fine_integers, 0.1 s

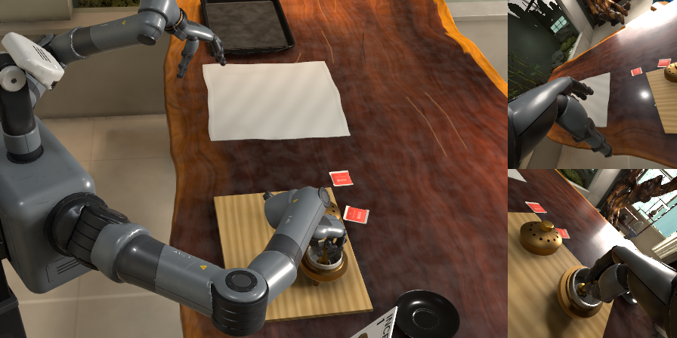R 585 -302 877, 9 -1 -100, 97 -23 9, 4, tips 16 36 123, 24 56 124, 6 58 124, -13 40 59. L 578 182 1127, 0 0 -100, -100 0 0, 96, tips 17 13 122, 29 -106 123, 6 -107 125, -18 -107 121. Base. Camera -288 -1119 2100, 48 60 -64, 79 -61 3
58538,-30169,87655,24095,19141,927,394,1640,3638,12322,2428,5580,12446,560,5784,12418,-1325,4013,5933,57827,18217,112749,22214,-22200,-11,9600,1695,1267,12195,2906,-10599,12348,560,-10691,12459,-1799,-10701,12099,0,0,0

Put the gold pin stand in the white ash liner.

58644,-30281,87688,24092,19139,929,0,1847,4690,11986,2430,5129,12327,560,5425,12308,-1325,4114,5755,57801,18231,112755,22214,-22201,-8,9600,1695,1267,12195,2906,-10599,12348,560,-10691,12459,-1799,-10701,12099,1,-1,0
